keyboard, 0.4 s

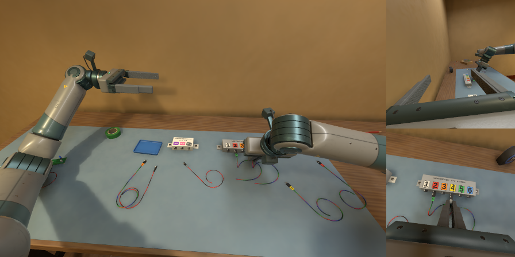R 218 448 390, 3 87 50, 100 0 -7, 7. L -151 237 574, 100 7 3, 3 -4 -100, 128. Camera 470, 0 62 78, 100 0 0

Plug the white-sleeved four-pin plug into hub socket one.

R> a1 s7 x7 L> w1
